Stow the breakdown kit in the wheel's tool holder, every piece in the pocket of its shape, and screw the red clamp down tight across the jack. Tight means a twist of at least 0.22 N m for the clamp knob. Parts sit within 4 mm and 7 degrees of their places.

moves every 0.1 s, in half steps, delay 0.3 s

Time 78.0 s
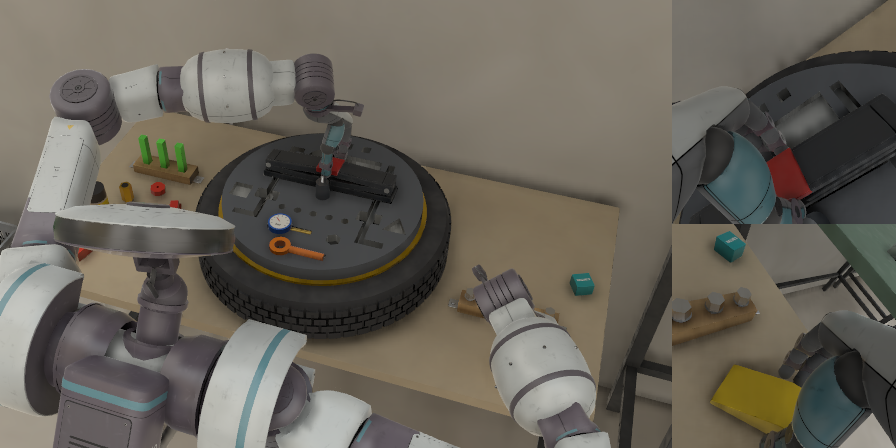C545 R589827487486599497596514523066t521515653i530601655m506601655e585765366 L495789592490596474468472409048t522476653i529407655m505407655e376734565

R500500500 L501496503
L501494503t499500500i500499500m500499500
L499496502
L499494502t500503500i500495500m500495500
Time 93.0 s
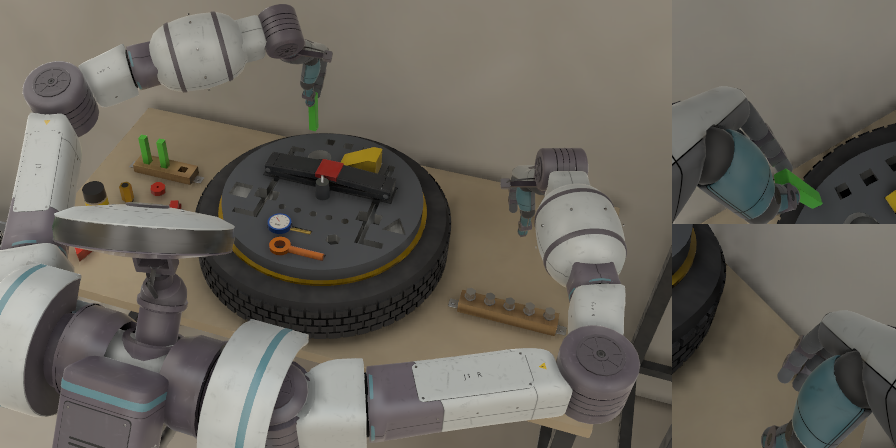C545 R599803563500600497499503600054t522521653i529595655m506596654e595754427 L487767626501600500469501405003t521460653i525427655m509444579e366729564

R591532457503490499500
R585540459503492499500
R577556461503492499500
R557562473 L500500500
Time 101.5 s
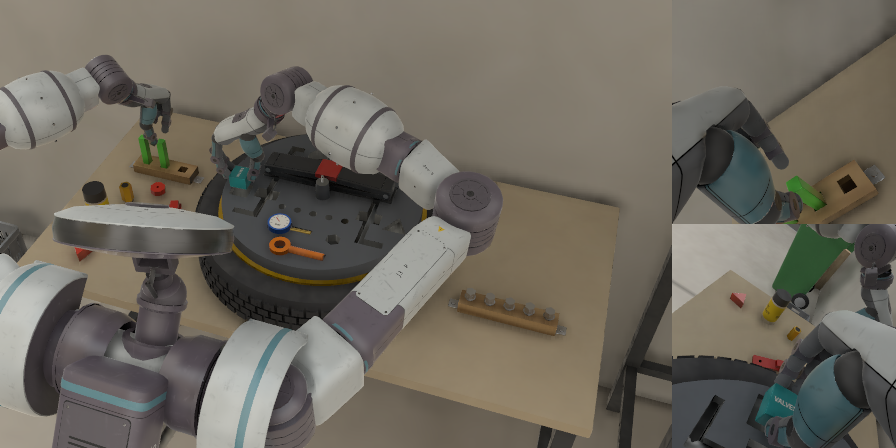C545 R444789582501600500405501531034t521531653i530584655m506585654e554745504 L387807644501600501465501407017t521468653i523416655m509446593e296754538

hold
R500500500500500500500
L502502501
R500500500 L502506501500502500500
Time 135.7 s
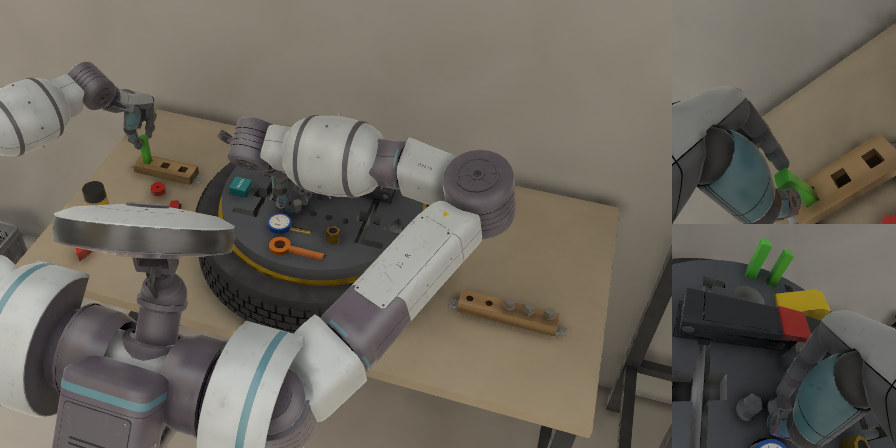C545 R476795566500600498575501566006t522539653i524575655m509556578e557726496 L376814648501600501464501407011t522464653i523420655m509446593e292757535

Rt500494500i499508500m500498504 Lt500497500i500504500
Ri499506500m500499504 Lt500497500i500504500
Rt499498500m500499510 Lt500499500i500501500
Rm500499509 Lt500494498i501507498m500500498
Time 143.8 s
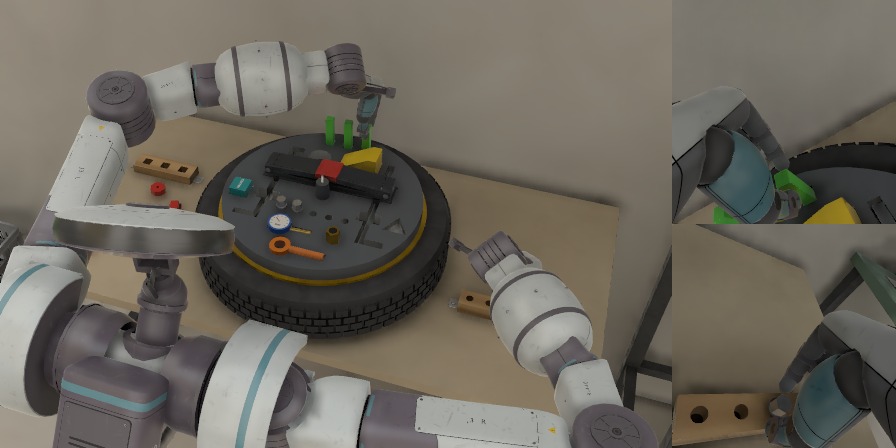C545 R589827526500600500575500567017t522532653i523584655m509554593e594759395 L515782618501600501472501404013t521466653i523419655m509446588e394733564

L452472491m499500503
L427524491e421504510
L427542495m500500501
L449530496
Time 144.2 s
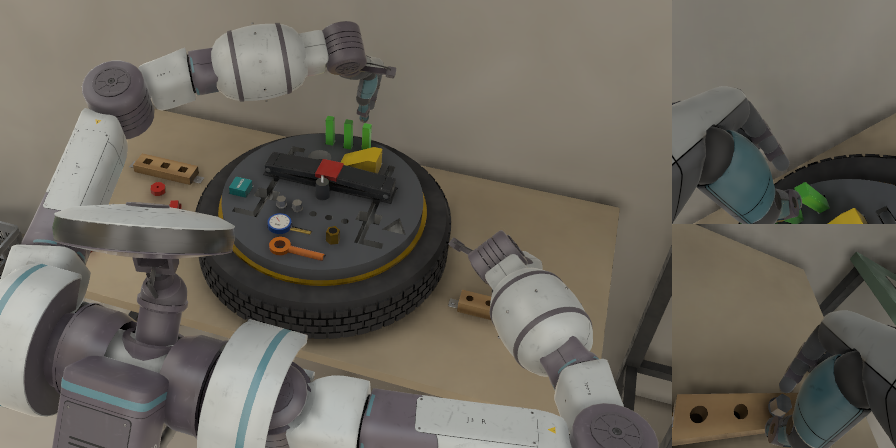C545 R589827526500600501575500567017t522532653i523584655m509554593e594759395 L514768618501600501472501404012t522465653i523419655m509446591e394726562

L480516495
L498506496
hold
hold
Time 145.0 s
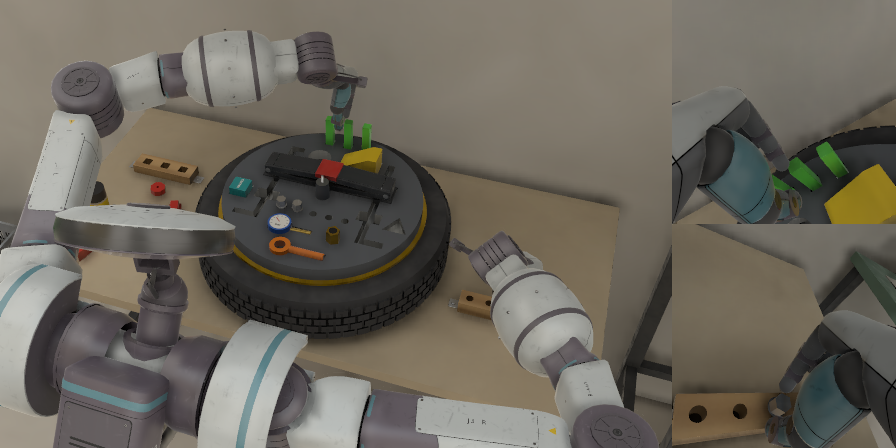C545 R589827526500600501575500566017t522532653i523584655m509554593e594759395 L500775616501600501472501404012t522465653i523419655m508446593e379729564

Lt500528503i502468502m498479544
Lt500540499i502462498m497440556
Lt501532497i506470496m498429542
Lt500522496i506482496m499444517
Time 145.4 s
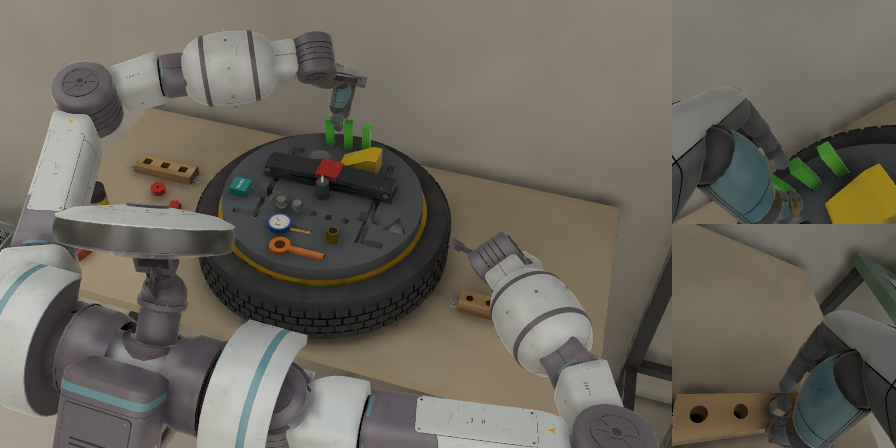C545 R589827526500600500575500567017t522532653i523584655m509554593e594759395 L500775616501600501472501404019t521469654i523413656m508446597e379729564

Lm500478501
Lm500492499
Rt500501500i500499500 Lt500499500i500503501m501500500
Rt500504500i500495500 Lt500495501i500508501m500504500
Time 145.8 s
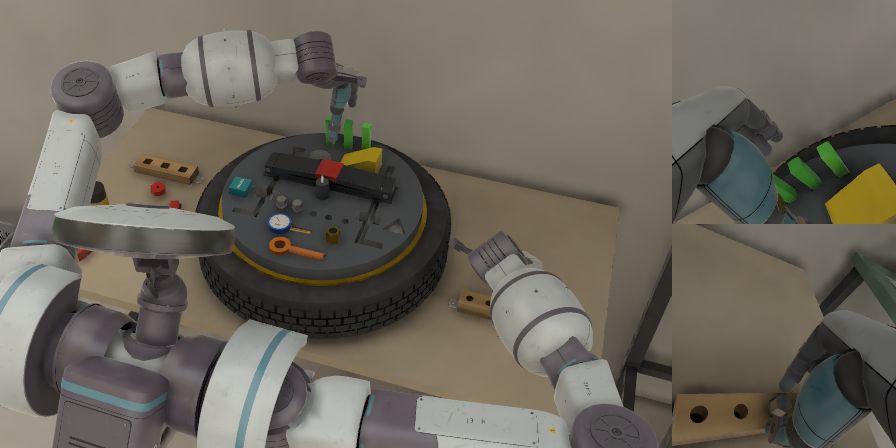C545 R589827526500600500575500567017t522532653i523584655m509554593e594759395 L500775616501600501472501404113t522509653i528373654m505378655e379729564

Rt500508500i501492500 Lt500492501i500511501m500509500
Rt500510500i501489500 Lt500490501i500511500m500511500
Rt500510500i501494500 Lt500490500i500510500m500511500
Rt500504500i501494500 Lt500490500i500510500m500511500
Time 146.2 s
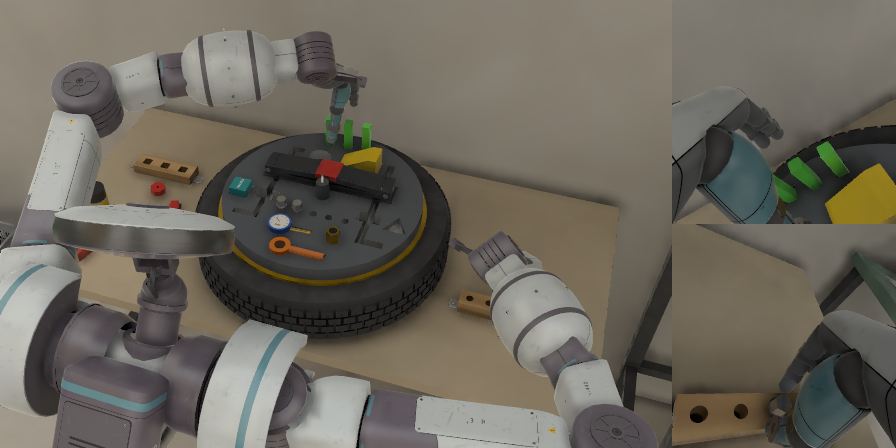C545 R589827526500600500575500567015t522533653i523583655m509554593e594759395 L500775616501600501472501404117t521511652i530374654m506373654e379729564

Rt500502499i500494498 Lt500489500i500510500m500511500
Rt501508497i501488496m500500497 Lt500489500i500505500m500511500
Rt502515495i503483494m500499496 Lt500495500i500505500m500505500
Rt502516495i502485495 Lt500497500i500504500m500504500
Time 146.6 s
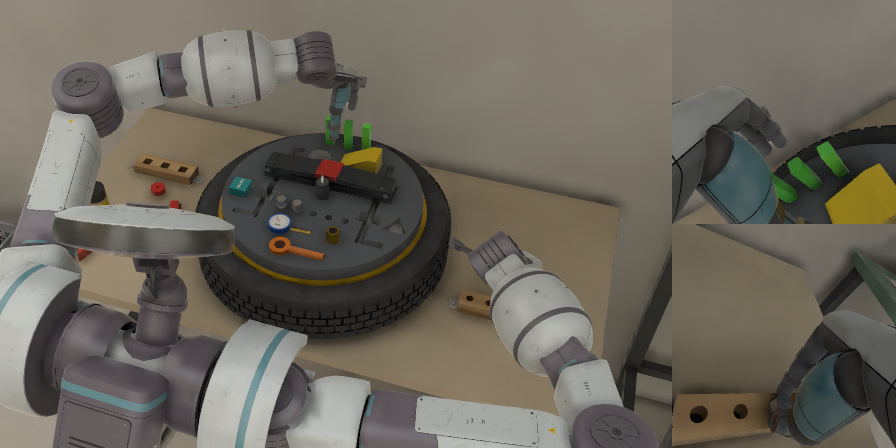C545 R589827526500600501575500567004t521540654i524576656m509554593e594759395 L500774616501600501472501404090t521498653i530388655m506387654e379729564

Rt502517495i503484495m500500496 Lt500501500i501500500m500500501
Rm500500496 Lt500496500i500502500m500502500
Rm500500496 Lt500499500m500501500
Rm500500496 Lt500499500i500501500
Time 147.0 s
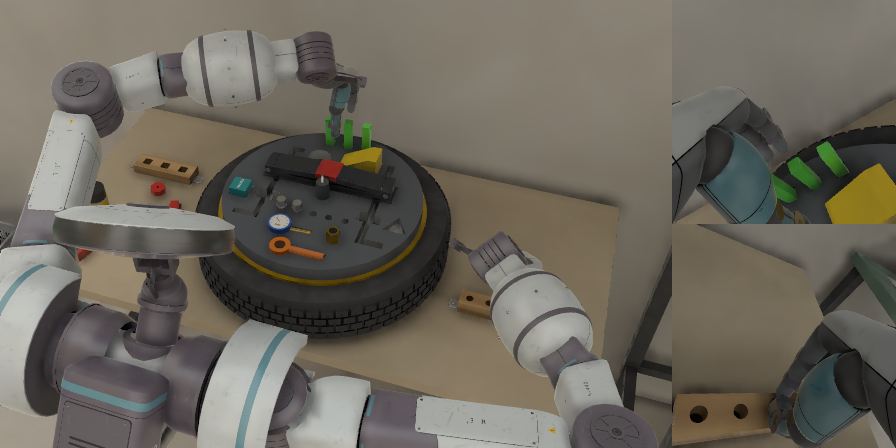C545 R589827526500600500575500567003t521540653i524573655m509553589e594759395 L500775616501600501472501404073t521490653i530396655m506396654e379729564

Lt500493500i500505500m500503500
R500484500m500500496 L480496498500504500500t500499500i500501500m501500500
R500460500 L457490494500510500500m500499500
R496428502 L424488492500516500500t500502500i500498500e414500497
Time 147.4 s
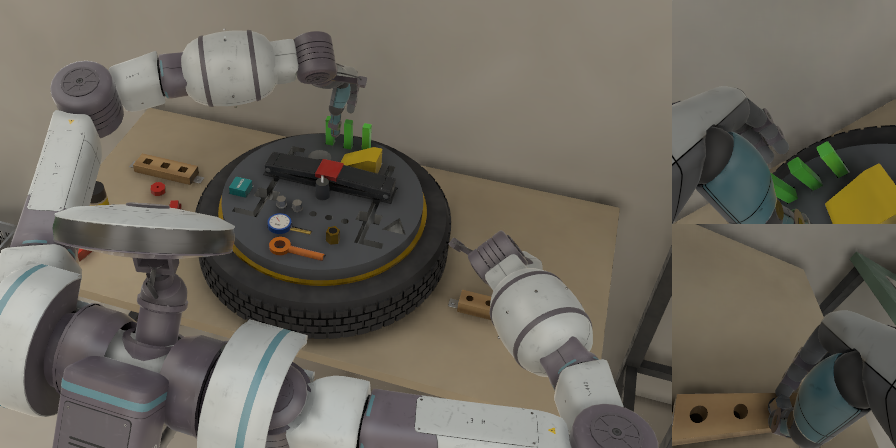C545 R589827526500600500575500567003t521540653i525573655m509553584e594759395 L500775616501600501472501404070t521488653i530397655m506398654e379729564

R491402504t503517495m500501498 L401492488500520500500e389502492
R468404512 L388500487500524500500e372512487
R437424522 L387508484498526499500e374524484
R413444531m500502499 L389516485497526501500e375530477
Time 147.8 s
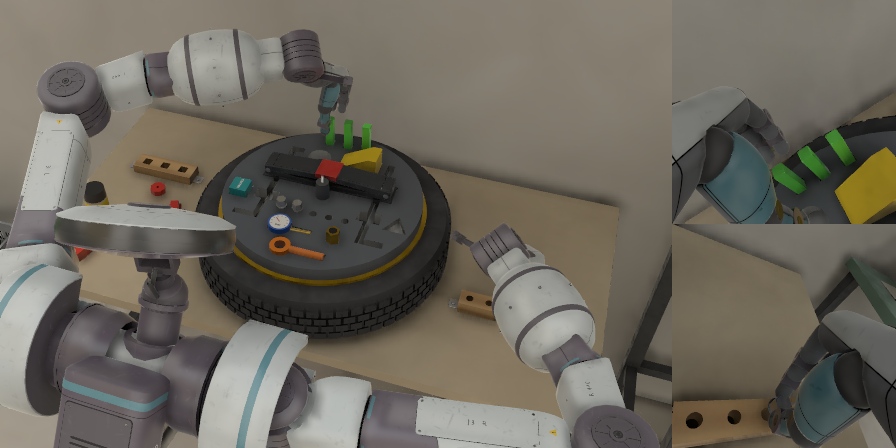C545 R590819526500600501575500566003t521540653i525573655m509554581e594758394 L493773615501600501465501406067t521486653i530399655m506398654e369729564

R403452537e505464572 L390520488497526501500e383528471
R401456536e503462580 L388524487497524501500
R401454536e499456582 L389522485497524501500
R401454536 L389520485498526499500
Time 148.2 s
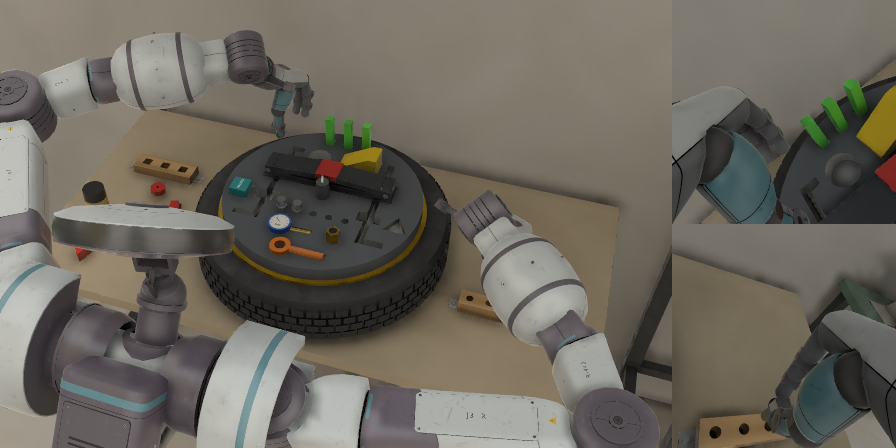C545 R578802530500600501575499566003t521540653i525573655m509555579e595754401 L469774612501600502449502414068t521486653i530398655m506397654e343732560

R402454534 L389522485497526501500
R401458536 L389524485497524501500
R401460536e481452595 L391522486497526501500e409530441
R399464537t504517495e475448596 L391522486499526502500e413526439
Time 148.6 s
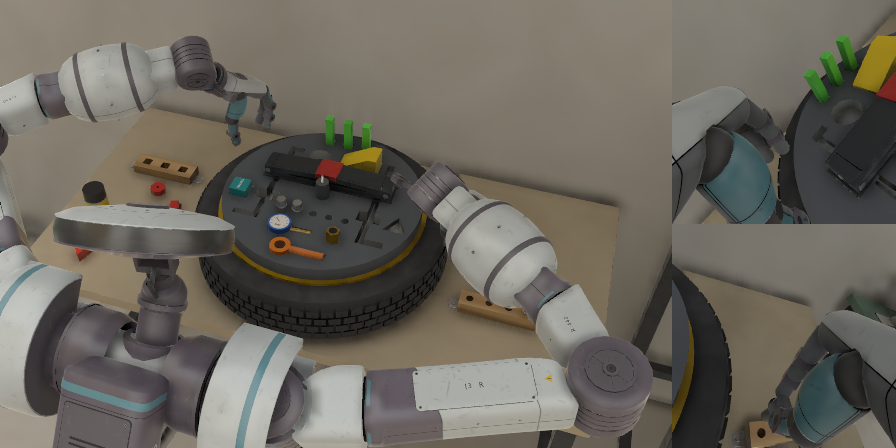C545 R558793538500600501575499566004t521540653i525573655m509556578e595745418 L446779609501600502434502425068t521486653i530398655m506397654e319739552

R397470536e469452600 L389522485500526500500e420526438
R396478538e463456601 L389524485497524501500e426532435
R395484539e458460603 L390522488497524501500e433526436
R395486539e452462601 L390522488497524501500e442522437
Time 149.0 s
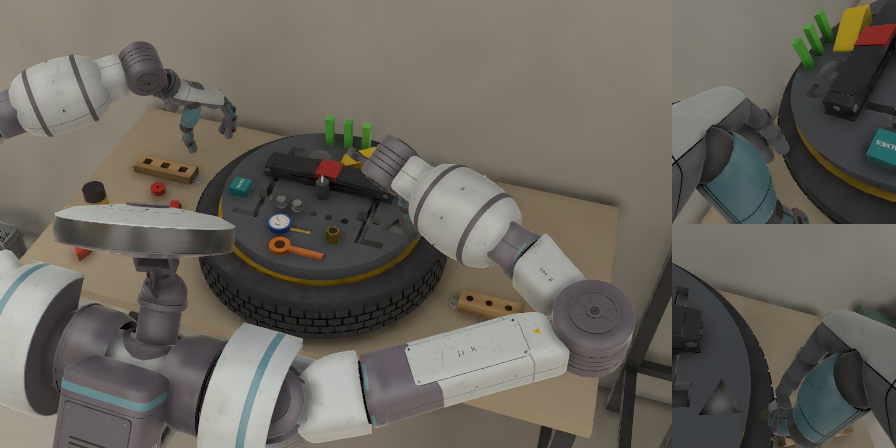C545 R537785545500600501575499566004t521540653i525573655m509556578e591736437 L423783606501600502422502438068t521486653i530398655m506397654e300746540

R396486538e445466600 L391522486497526501500e447522435
R394486537500498500500e440466597 L391520486497526501500e449520439
R394486537e435466594 L389520485499524502500e453516441
R400496535e434474589 L389522485499524502500
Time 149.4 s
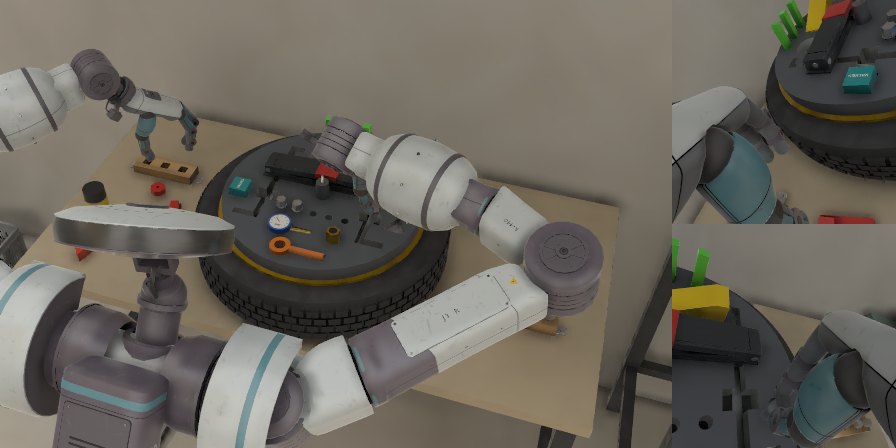C545 R515781553500600501575500566004t522540653i525573655m509556578e582727459 L400788603501600501412501453068t521486653i530398655m506397654e285752527

R408508533 L391522486497526501500
R437530522 L396530489497524501500
R472546512 L405542490497522501500
R496540502 L432550491499516502500
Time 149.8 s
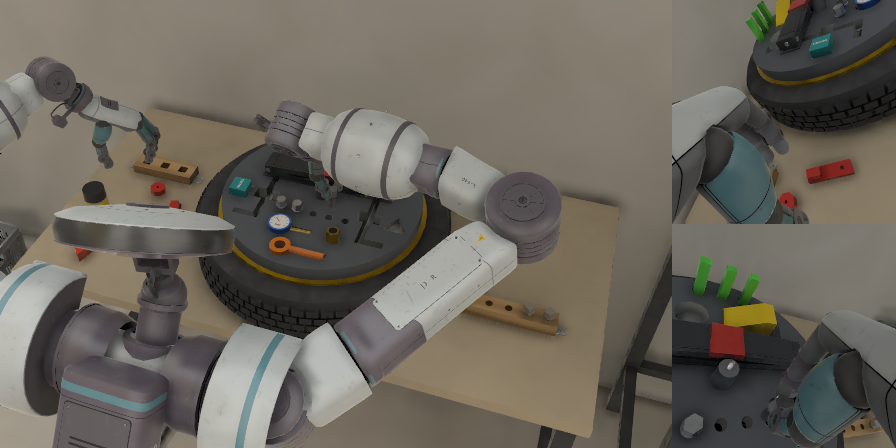C545 R493778561500600500574500567004t522540653i525573655m509556578e569720479 L377792600500600501405501470068t521486653i530398655m506397654e275755514

R503518499 L465552494499508502500
L489540499
L498520499
R500500500
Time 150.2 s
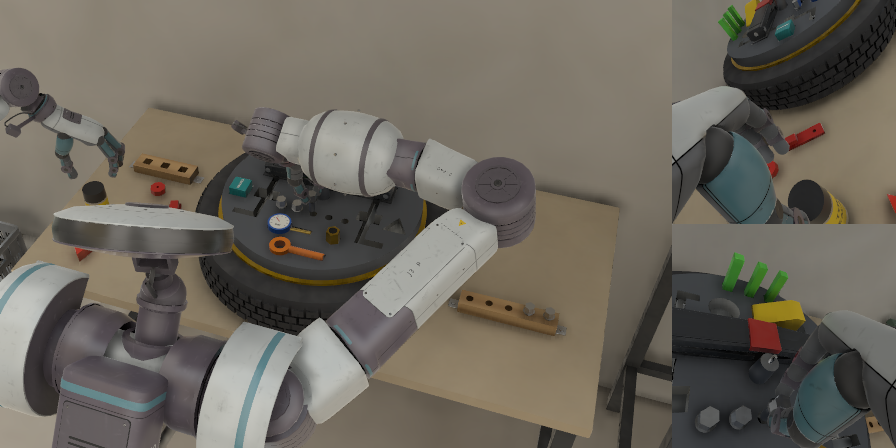C545 R484786564500600500574500567004t522540653i525573655m509556578e564723488 L357801598501600501401501485068t521486653i530398655m506397654e269758505

hold
Rt505517495
hold
R500500500500502500500
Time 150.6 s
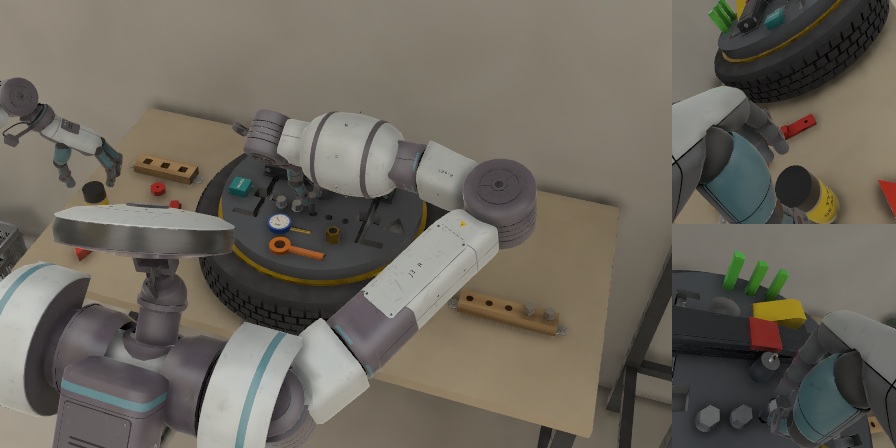C545 R484786564500600500574500567004t522540653i525573655m509556578e564724488 L356806598500600500401500486068t521486653i530398655m506397654e269759504

R503504499501508498500 L500506500
R503508499501510498500e491496508 L501510498
R503512499501508498500e492496507 L499512497
R500512500 L499510497
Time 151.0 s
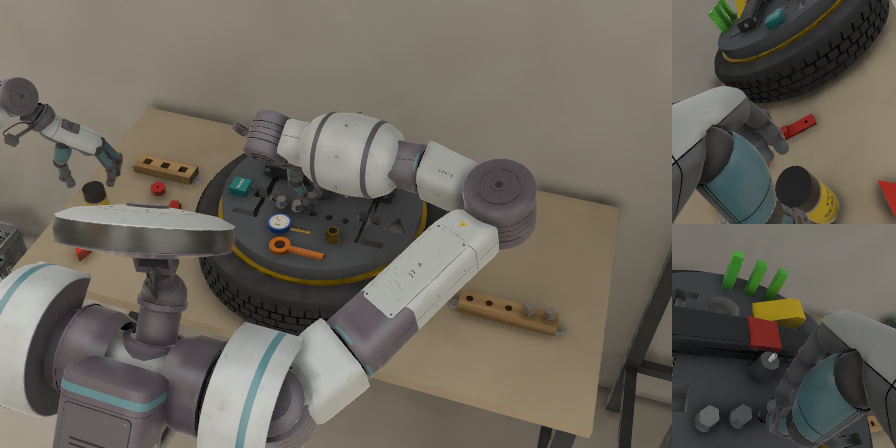C545 R484787564500600501575500566004t524540653i525574655m509556578e564724488 L356806598500600500401500486068t521486653i530398655m506397654e269759504

R500512500 L500512500
R500510500 L500510500500502500500
R500510500t502517495 L500512500
R500510500 L500512500
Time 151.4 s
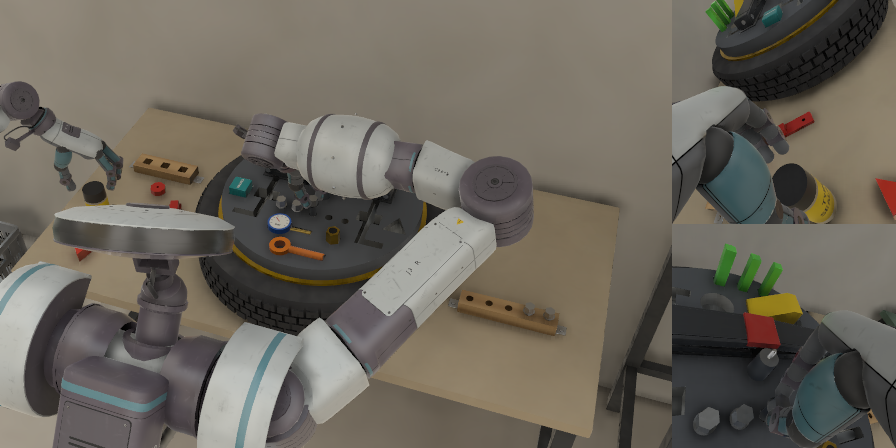C545 R485789564501600501578499563004t524540653i525574655m509556578e563723489 L356808597500600500401500486068t521486653i530398655m506397654e269759504

R500510500 L500512500
R500512500 L500510500
R500512500 L500510500
R500512500 L500512500
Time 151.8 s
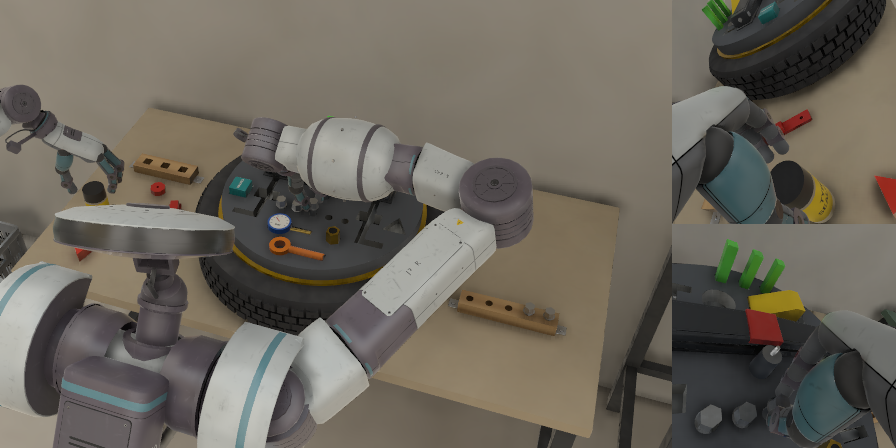C545 R485791564501600501578499563004t523540653i525574655m509556578e563725489 L356811597500600500401500487068t521486653i530398655m506397654e269760504

R500510500 L500512500
R500508500 L500510500
R500504500 L500506500
hold
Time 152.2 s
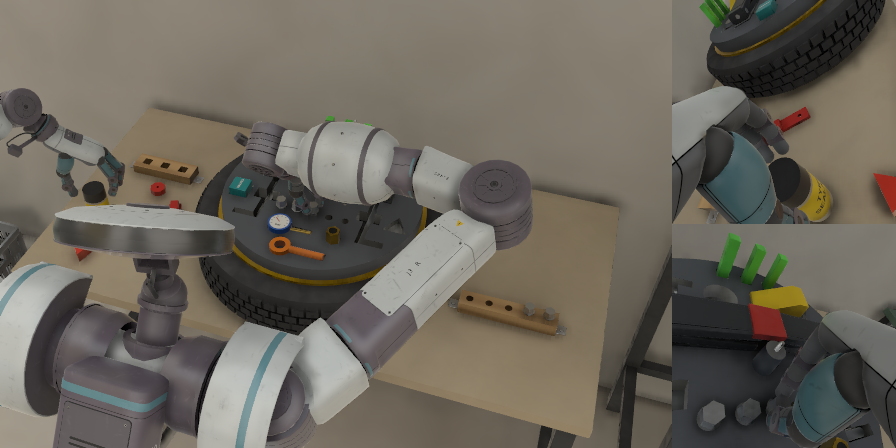C545 R485794564501600501578499563004t523540653i525574655m509556578e563726490 L356813597500600500401500487068t521486653i530398655m506397654e269760504

hold
Rt501515496i501485495 Lt500499500i500501500m500501500
R500502500t501507498i501493498 Lt500496500i500504500m500504500
Rt501500500i501500500 Lt500495500i500505500m500505500
Rt501499500i501501500 Lt500495500i500505500m500505500
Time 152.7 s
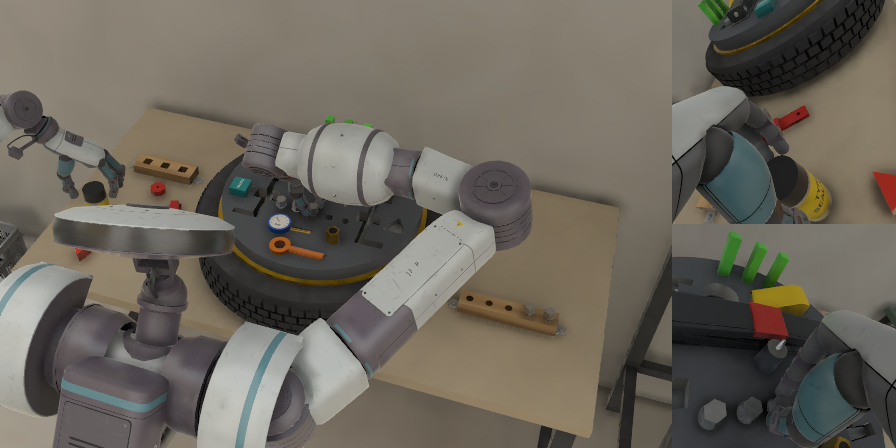C545 R485794564501600501578499563004t523540653i525574655m509556578e563727490 L356814597500600500401500487068t521486653i530398655m506397654e269760504

Rt500499500 Lt500496500i500505500m500505500
Rt500499500i500501500 Lt500496500i500505500m500505500
Rt500498500i500502500 Lt500496500i500505500m500505500
Rt500495500i499507500m500499502 Lt500496500i500505500m500505500
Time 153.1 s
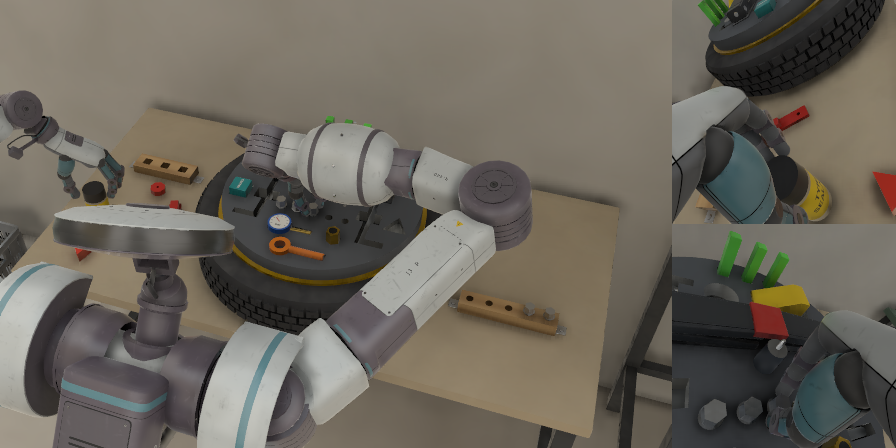C545 R485794564501600501578499563006t523539653i525575656m509556578e563727490 L356814597500600500401500487059t522482653i530403655m506402655e269760504

Rt499494500i498507500m500499507 Lt500496500i500505500m500505500
Rt498496500 Lt500496500i500502500m500505500
Rt499499500i499501500m500500507 Lt500496500i500499500m500505500
Rt499501500i500500499m499499507 Lt500498500i500502500m500501500
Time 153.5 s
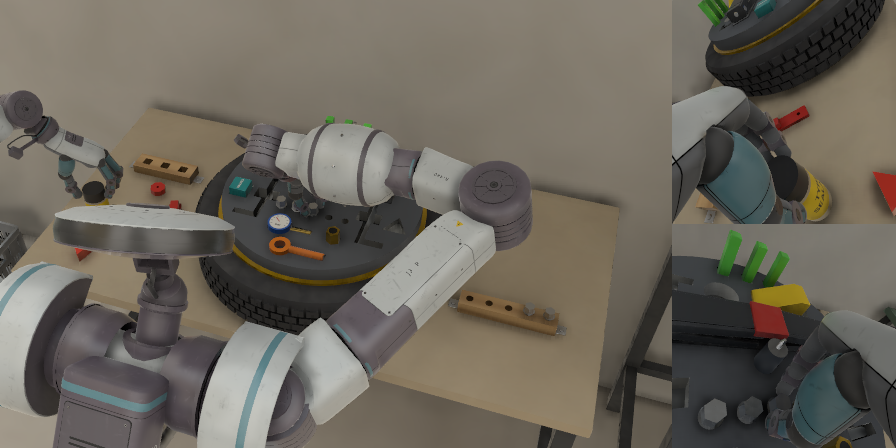C545 R485795564501600501578499563010t523536653i525578655m509556579e563727490 L356814597500600500401500487049t522478653i530408655m506408654e269760504

Lt501486497i500511498m500504498
Rm500499504 Lt502474494i500518496m500508497
Rm500500503 Lt502468491i499521494m500511496
R501484498 L501482498
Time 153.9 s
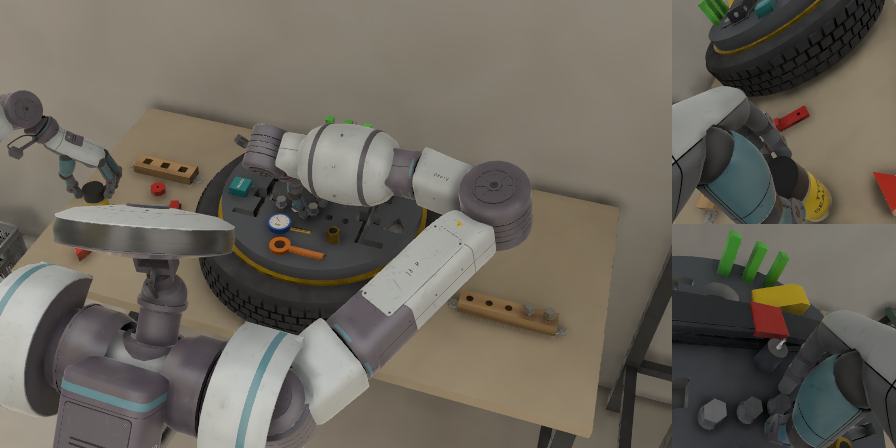C545 R485795564501600501578499563015t522533653i523583655m509555588e563727490 L356814597500600500401500487045t522476654i530409655m506411655e269760504

R501462498e499474490 L503458499t502469491i499522494m501512496
R504432498 L521434503m501512497
R509412496t499499500i499501500 L545422505500498500500
R539438488t499498500i499502500 L572430506e524484543
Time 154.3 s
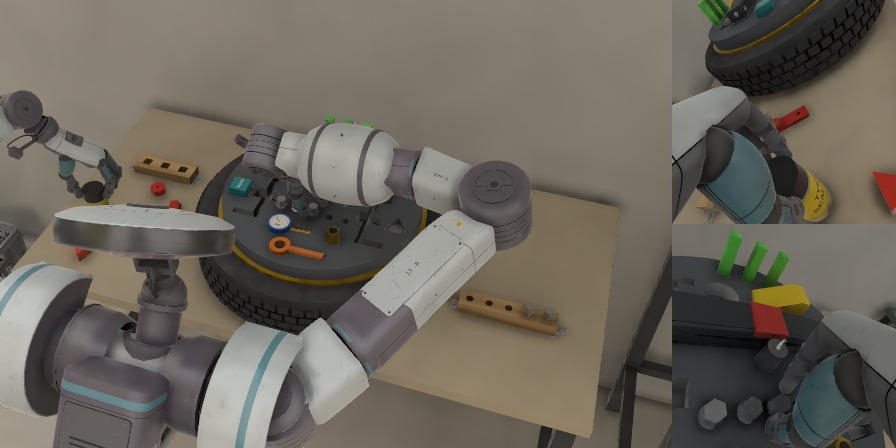C545 R485794564501600501578499563014t522534653i523583655m508554593e563727490 L356814597500600500401500487041t522473653i530412654m505412654e269760504

R575486473t500498500 L591442510e531478554
R600520465497498501500t500498500e569524415 L604454511
R606528463e566532411 L607454510500498500500
R600524465500498500500e565532406 L604454511
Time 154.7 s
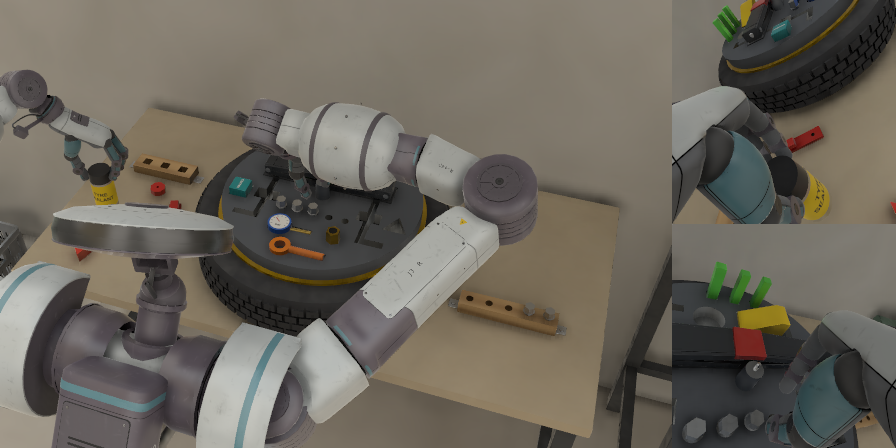C545 R488779562501600502578498563015t521533653i523584655m508554593e565720485 L364799598500600500401501486041t522473653i530412654m505412654e272758509

R597528463e560540407 L600456511
R597526463500498500500e553536403 L600456511501498498500
R600528465e545536404 L601454512
R600528465e542540402 L602456510500498500500
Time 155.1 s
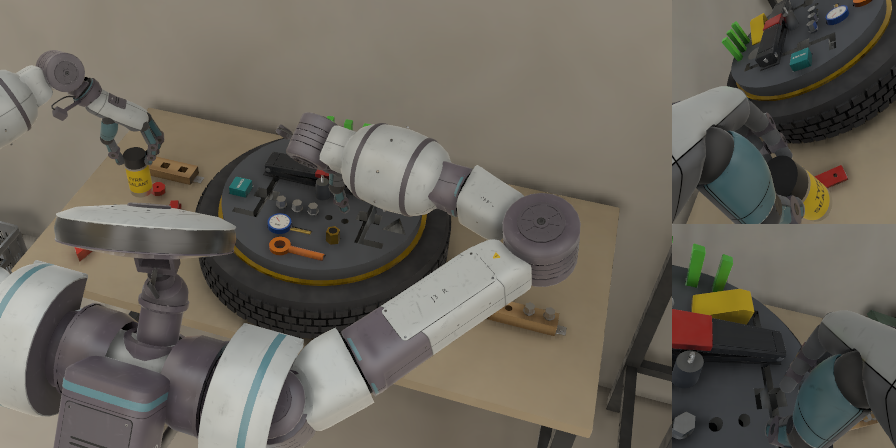C545 R509784555501600501577499564018t521531653i523585655m508554593e579726466 L386790600500600500401500485041t522473653i530412654m505412654e281754522

R600528465e537546402 L602456510
R599528464500498500500e531546400 L601456512502498501500
R599530464e524540401 L601454512
R599530464e520536401 L601454512501498498500
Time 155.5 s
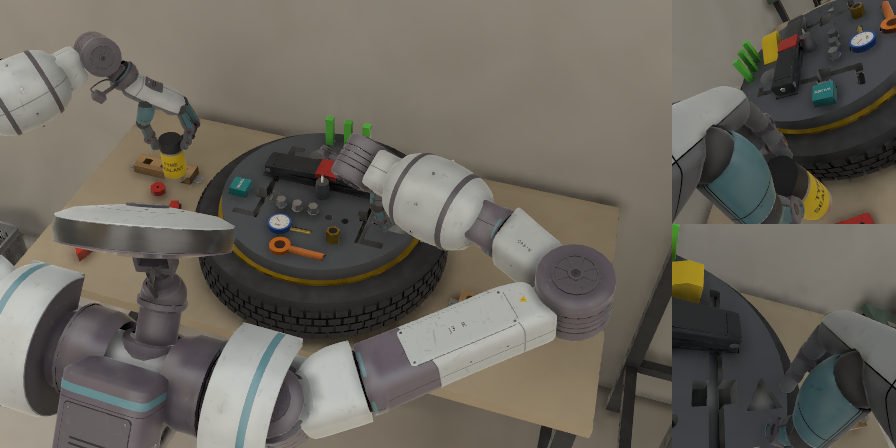C545 R529789548501600500577499564018t521531653i523585655m508554593e589734446 L407781603500600500401500484041t522473653i530412654m505412655e293748535

R599528464 L602454510501498498500
R599530464500498500500 L600456511
R598530466 L602454510
R599532464 L604458511501498498500e586464535
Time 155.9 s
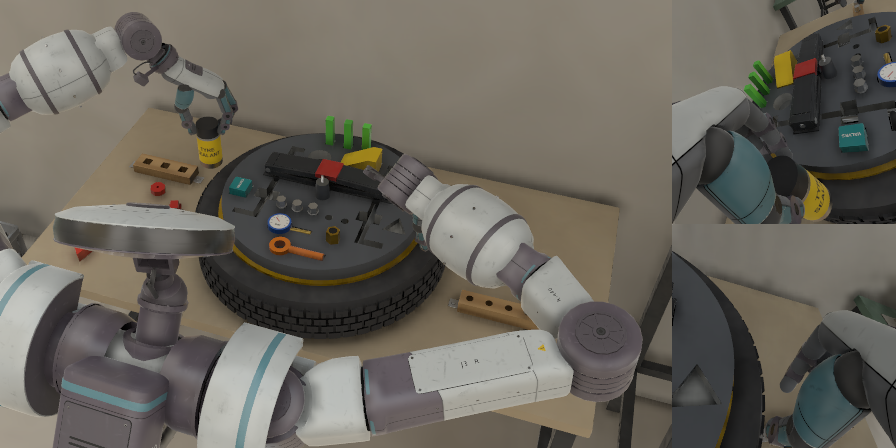C545 R550796540500600500576499565018t521531653i523585655m508554593e594743426 L429771605500600500401500483041t522473653i530412654m505412655e309742546

R599530464 L604464511
R599530464503498499500 L604472511502498501500
R598530466 L609480511502498501500e597478527
R592540467 L610486512e597480523
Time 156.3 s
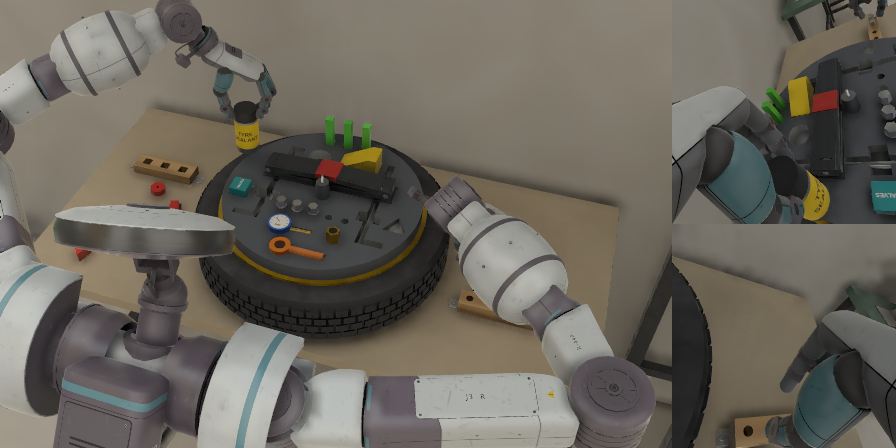C545 R571802533500600500575500566018t521531653i523585655m508554593e595751408 L450762607500600499402500482041t522473653i530412654m505412655e327736555

R584550469500500500500 L610492512501498498500e596482518
R558556478 L591522510
R529556489 L565556507
R508538498501498498500 L534570505
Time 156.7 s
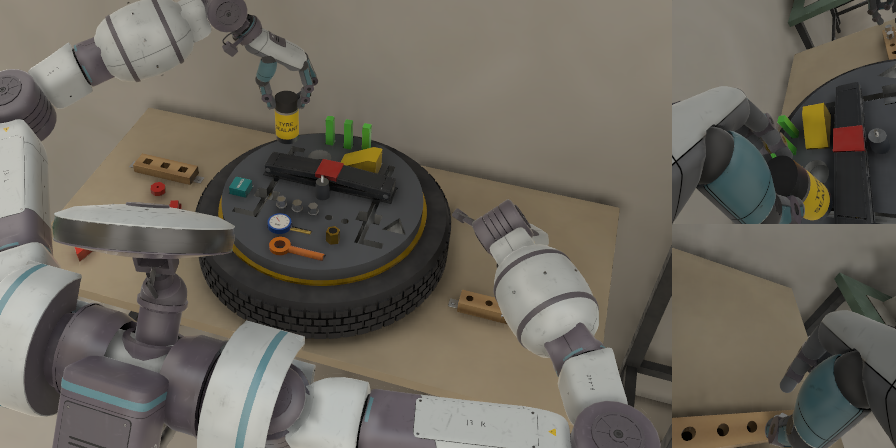C545 R591809526500600501574499567018t521531653i523585655m508554593e594757393 L473757609500600499402499481041t522473653i530412654m505412655e348731561

R499516502 L510564503e497528505
L500538500e490514501
L498516496
hold
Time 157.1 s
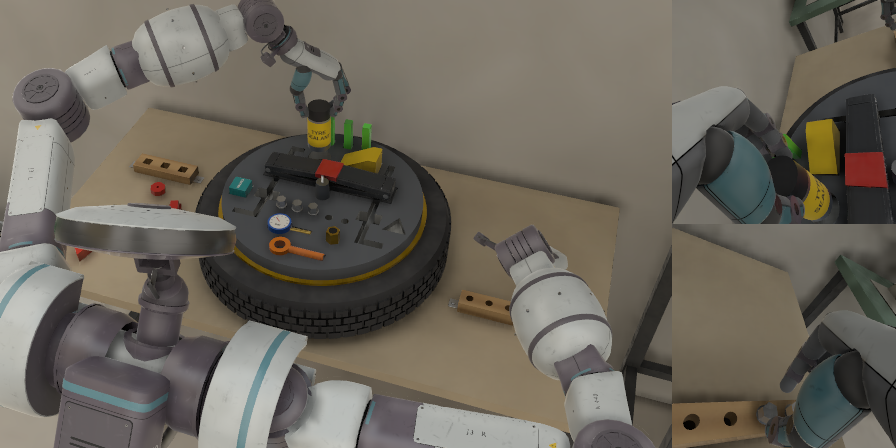C545 R600820523500600500574500567018t521531653i523585655m508554593e593760389 L488767611499600499402499480041t522473653i530412654m505412655e360734564

hold
L499498502
R498502499 L496500502
R498506499500502500500 L496504502501500498500
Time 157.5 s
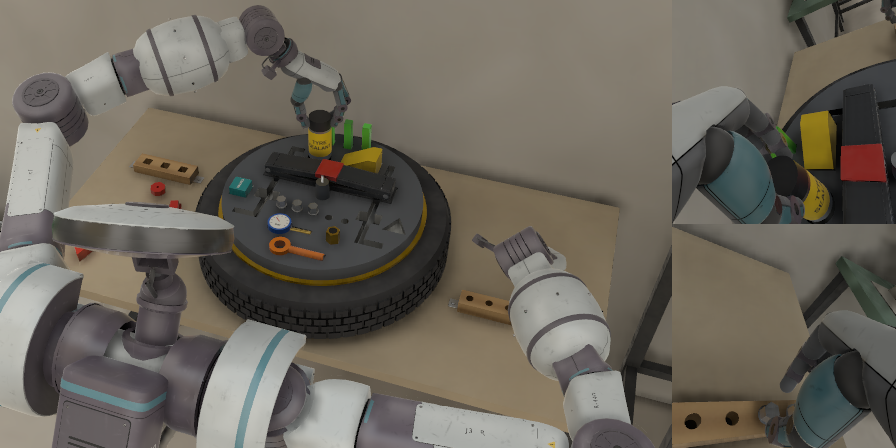C545 R600820523501600501574499567018t521531653i523585655m508554593e593759389 L488772611500600500402500480041t522473653i530412654m505412655e359736565

R498510499 L497508501
R497510501 L499510502
R498510499 L500510500
R500512500 L500510500
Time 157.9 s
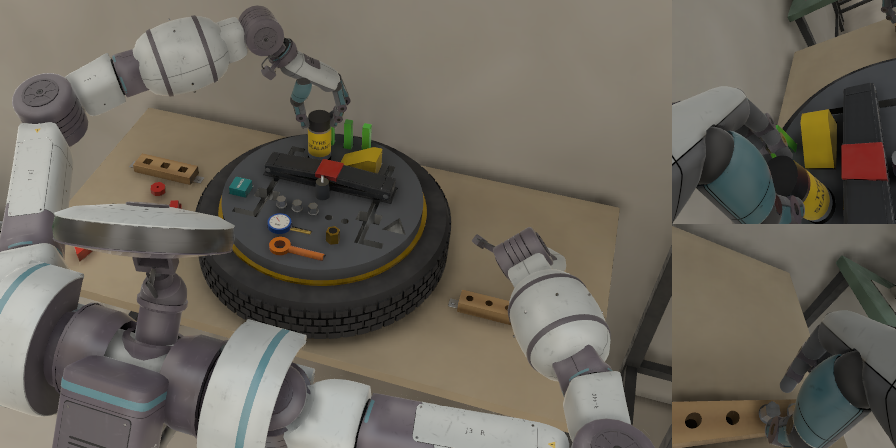C545 R600821523501600501574499567018t521531653i523585655m508554593e593759389 L488772611501600500402501480041t522473653i530412654m505412655e359736565

R500512500 L501510498
R500510500 L501510498
R500510500 L500510500
R501510498 L500508500
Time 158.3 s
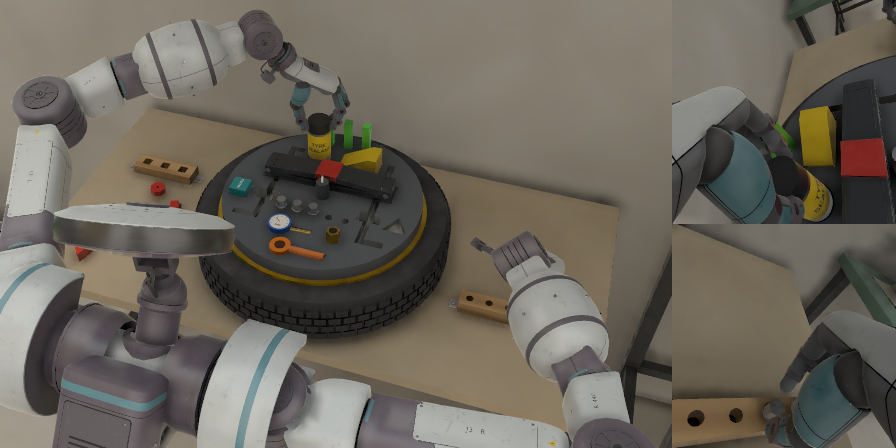C545 R599823523501600501575499567018t521531653i523585655m508554593e593759389 L488775611501600500402501480041t522473653i530412654m505412655e358738565

R501512498 L500508500
R500512500 L499510497
L499510497
L500510500
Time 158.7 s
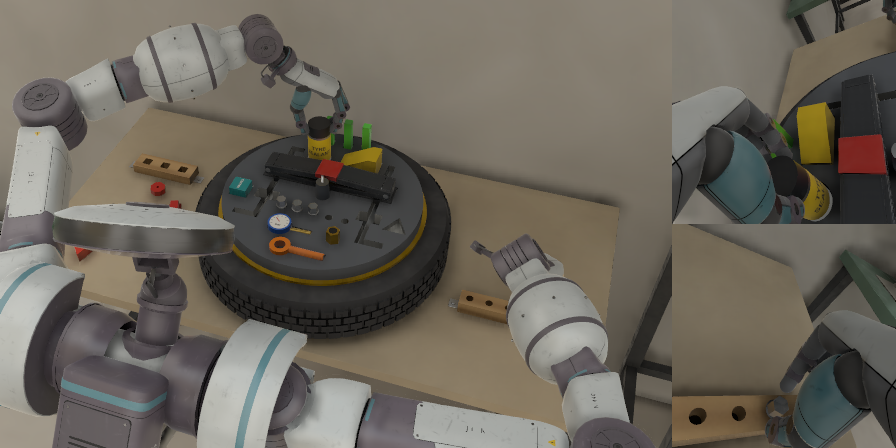C545 R599825523501600501574499567018t521531653i523585655m508554593e593760390 L488777611501600500402501480041t522473653i530412654m505412655e358739565

L499510502
L500510500
L500506500e498496499
hold
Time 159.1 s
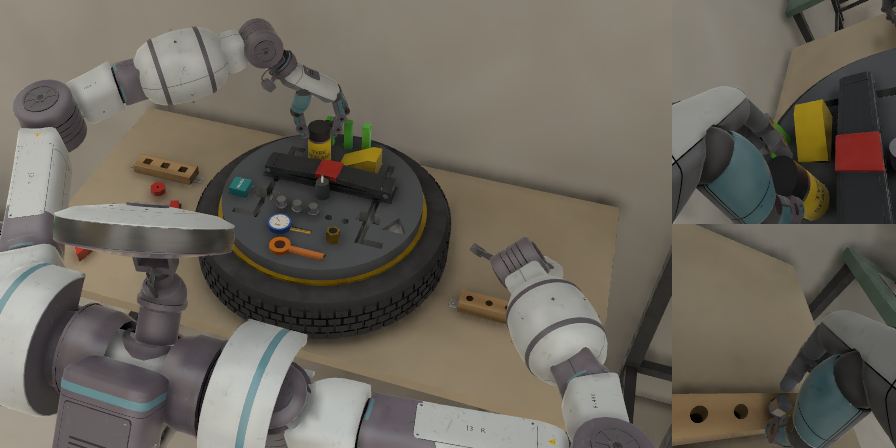C545 R599827523501600501574499567018t521531653i523585655m508554593e593760390 L488779611501600500402501480041t522473653i530412654m505412655e358740565

L500500500
R500500500
hold
hold
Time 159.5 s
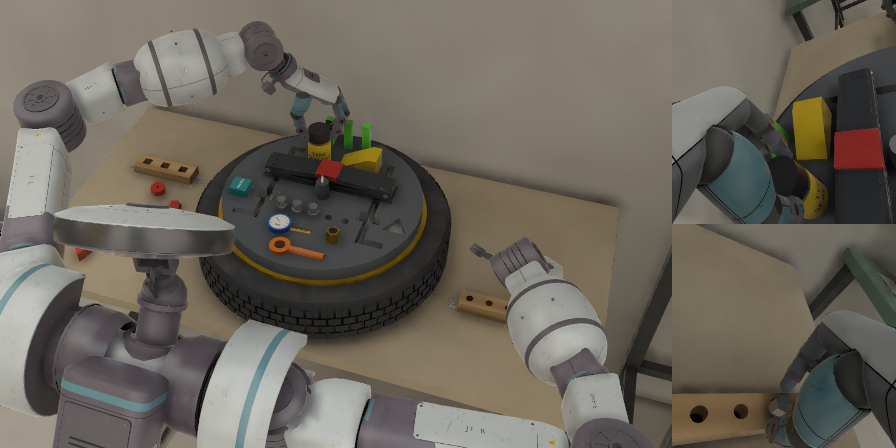C545 R599827523501600501574499567018t521531653i523585655m508554593e593760390 L488781611501600500402501480040t522473653i530412654m505412655e357740565

Rt500504500i500498500 L500502500t501479495i499514497m501508497
Rt500507500i500495500 Lt500495499i500503499m500502499
Rt500510500i501492501 Lt500501500i500499500m500499500
Rt500511500i501490500
Rt500505500i501495500 Li500499500m500499500
Rt500501499i500497499 Lt500501500m500499500
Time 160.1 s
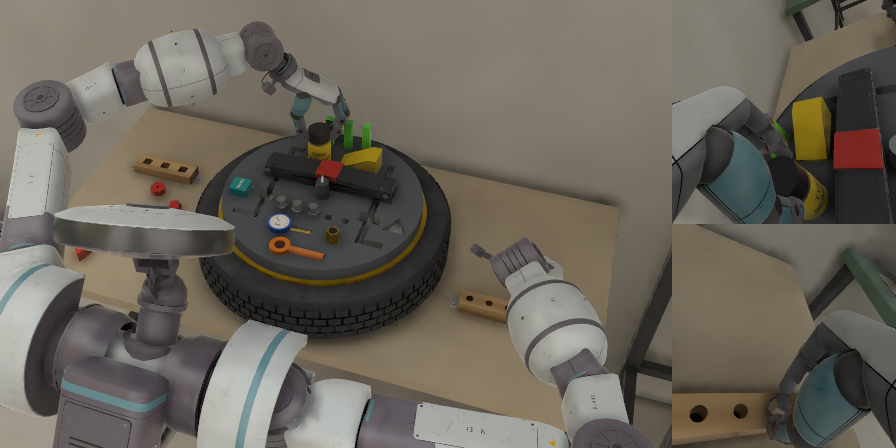C545 R599827523501600501575499567012t521536654i523582655m508554593e593760390 L488781611501600500402501480042t522474653i530411654m505412654e357740565

Rt501506498i501492498m500500498 Lt500503500i500497500m500496500
Rt502513496i502486496m500499496 L500500500t500507500i500493500m500492500
Rt502517495i503483495 Lt500509500i499489500m501490500
Rm500500496 Lt500506500i500493500m501494500
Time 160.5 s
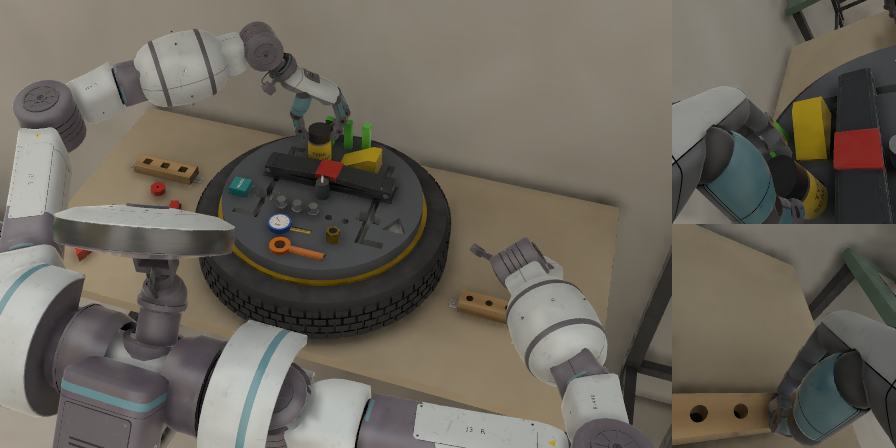C545 R599827523501600501574499567005t521540654i523577655m508554593e593760390 L488781611501600500402501480046t522476653i530409655m505410655e357740565

Rt502517495m500500496 Li500498500
Rm500500496
R500492500m500500496 L500494500
R500472500 L500472500t500499500
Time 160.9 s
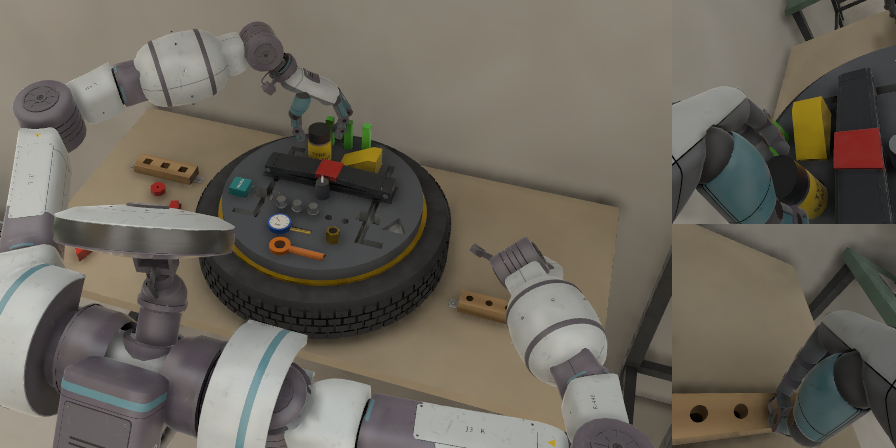C545 R599827523501600501574499567002t521541653i524575655m508554588e593760390 L488781611501600500402501480063t521484653i530399655m506400655e357740565

R498446499m500500496 L498444499
R496416500e499494497 L497414498e508458493
R484404505m500500497e501486507 L485412494502498501500t500497500i500503500m500503500e498454487
R453416517t503517495m500501497e506480526 L452448487502496501500t500495500i500505500m500505500e458474485
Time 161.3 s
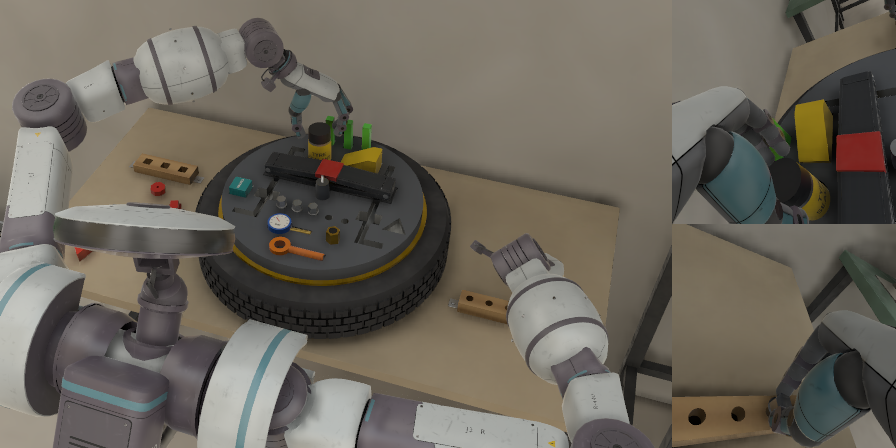C545 R599823523501600501575499567002t521541653i524575655m509554584e593760389 L488777611501600500402501480063t522484653i530400655m506400655e358739565

R424436528e508474543 L418496479500494500500i500505500m500505500e416500482
R404454535 L397530474498494499500t500499500i500501500m500501500e393516478
R398458539 L396540473498494499500t500494499i500504499m500502499e393520474
R399462537 L398544470t500499500i500502500m500502500e393528469
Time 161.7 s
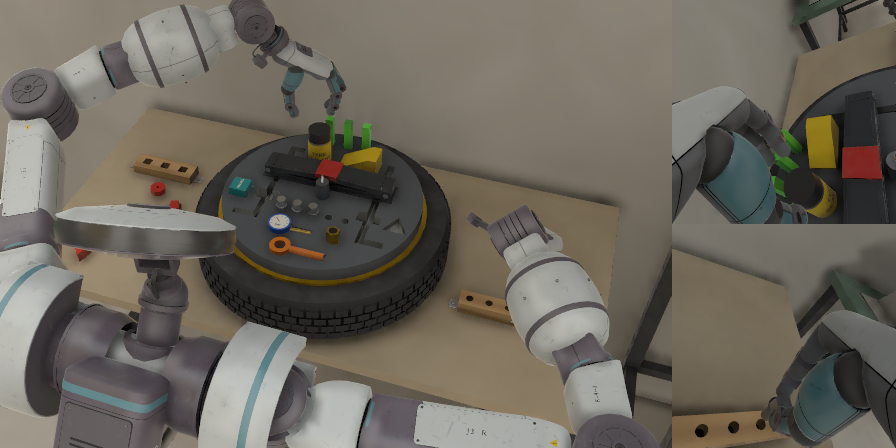C545 R593806525500600501574499567002t521542653i524575655m509554580e593757391 L482764609500600501402501478056t522480653i530404655m506404655e355732563

R402460534 L400542469499496502500t500498500i500502500m500502500e396528464
R401460536 L400540469499494502500t500502500i500499500m500500501e401526460
R400464535 L398544470497494501500t500501500e404524455
R400460538 L398542470497494501500
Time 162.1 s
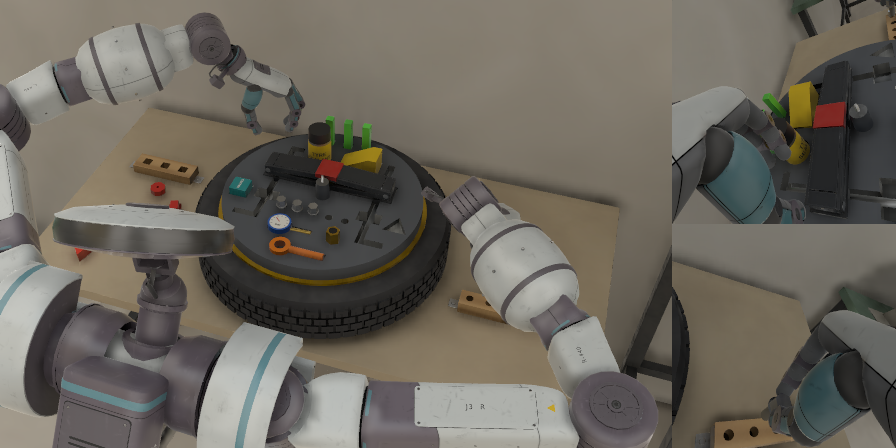C545 R572797533501600501575499567003t521542653i524575655m509555579e595752404 L460772603501600501403501475049t522477653i530407654m506406654e332736558

R399460537e488452590 L397542471497494501500
R400464535e481450595 L399542471499494502500
R400466535e476450595 L399542471500494500500i500501500m500501499
R397472536e472456599 L399542471
